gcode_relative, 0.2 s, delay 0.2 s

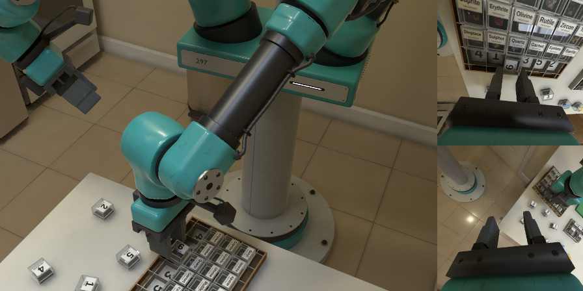R 629 -157 995, -22 60 -77, 70 65 30, 48. L 743 44 842, 8 4 -100, 99 -15 8, 27. Camera 1159 309 1488, -68 -29 -67, -39 92 0

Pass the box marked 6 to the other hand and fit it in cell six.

T2 G91 G1 X0.6 Y-1.1 Z-5.1 A1.8 B1.9 C0.0 S0.3
